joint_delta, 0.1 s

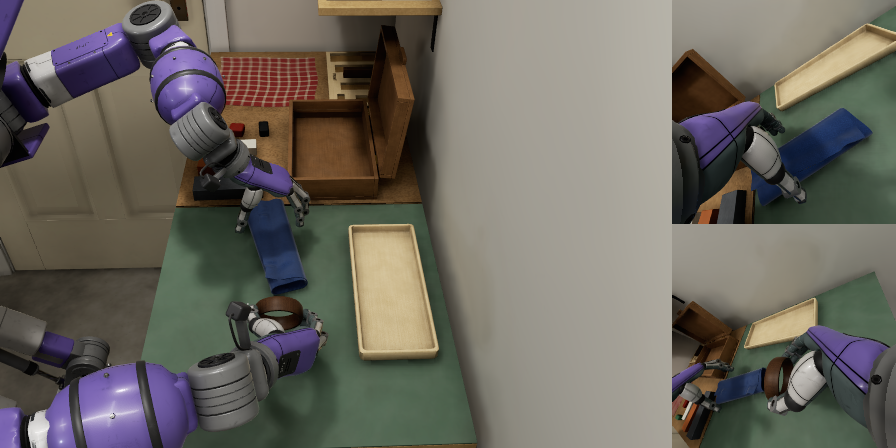R joints 122 61 -87 80 -41 54 -150, 600 -193 938, -26 89 -38, 92 11 -36, 65, tips 15 10 124, 21 88 125, 5 90 125, -12 84 122. L joints 144 25 -103 102 70 -84 91, 577 48 905, -4 4 -100, -97 -23 3, 92, tips 15 8 124, 21 -97 126, 4 -102 125, -13 -101 121. Torso joints 281. Base. Camera 649 -789 1634, 4 75 -66, 100 -4 2

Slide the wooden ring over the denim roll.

R500500500500500500500486t501515499i500490500m500496500r500500500 L480505502480512515473493t500495500i500500500m500505500r500505500
